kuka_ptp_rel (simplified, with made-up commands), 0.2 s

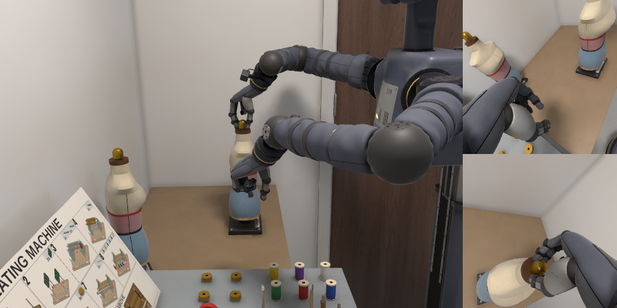R joints 100 52 -91 124 64 -104 107, 491 -236 354, 0 1 -100, 77 -64 -1, 21, tips 15 28 124, 24 64 125, 6 64 125, -10 42 58, -22 41 53. L joints 84 59 -93 122 75 -46 37, 460 121 262, -15 -21 -97, -82 57 0, 10, tips 14 -29 124, 15 -65 126, 6 -44 74, -10 -40 66, -21 -39 60. Torso joints 716. Base. Camera 488 1152 680, 3 -96 -29, -100 -2 -3

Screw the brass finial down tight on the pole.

R: PTP_REL {A1 5.10, A2 -4.07, A3 -6.41, A4 -3.27, A5 5.66, A6 -2.51, A7 12.47}
R: GRIP(19.9)
R: SET_thumb({thumb_x -2.7, thumb_y -3.7, thumb_z 0.6})
R: SET_index({index_x 0.3, index_y 2.6, index_z 1.5})
R: SET_middle({middle_x 0.0, middle_y 0.9, middle_z 0.8})
R: SET_ring({ring_x 0.0, ring_y 0.0, ring_z -1.5})
R: SET_little({little_x -0.3, little_y 0.1, little_z -1.5})
L: PTP_REL {A1 -0.01, A2 -0.01, A3 -0.01, A4 0.09, A5 -0.13, A6 -0.02, A7 0.14}
L: GRIP(10.4)
